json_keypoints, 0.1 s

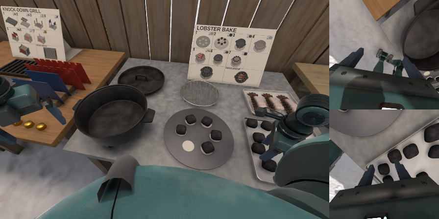R 221 -410 76, 0 0 -100, 69 -73 0, 57. L 391 267 208, 1 0 -100, 29 -96 1, 110. Base. Camera 105 -19 526, 64 -16 -75, -25 -97 0
{"right": {"points": [221.3, -410.7, 195.8, 194.6, -382.7, 75.9, 247.3, -438.3, 75.7]}, "left": {"points": [390.2, 267.4, 328.0, 410.2, 204.7, 208.4, 372.2, 329.1, 207.5]}, "base": [0.0, 0.0, 0.000]}

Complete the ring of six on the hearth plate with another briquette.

{"right": {"points": [192.0, -429.0, 191.8, 163.6, -401.5, 72.2, 217.8, -455.7, 71.4]}, "left": {"points": [390.6, 267.1, 327.9, 410.6, 204.4, 208.3, 372.7, 328.7, 207.5]}, "base": [0.0, -0.1, 0.000]}
